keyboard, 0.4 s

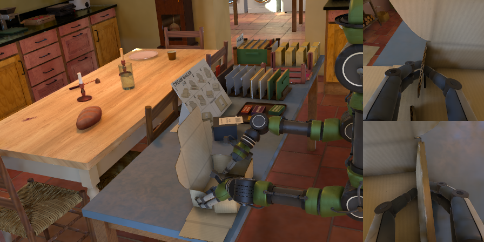R 88 894 1461, -53 82 24, 39 -2 92, 17, tips 0 -19 144, 12 15 145, -12 15 145. L -23 873 1238, -78 52 35, 41 1 91, 0, tips 0 6 146, 12 -8 147, -12 -9 147. Base. Camera 915, -4 41 91, 99 11 0

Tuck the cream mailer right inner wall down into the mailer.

R> a1 r1 x17 thumb 0 9 -5 index 0 -10 -4 middle 0 -10 -4
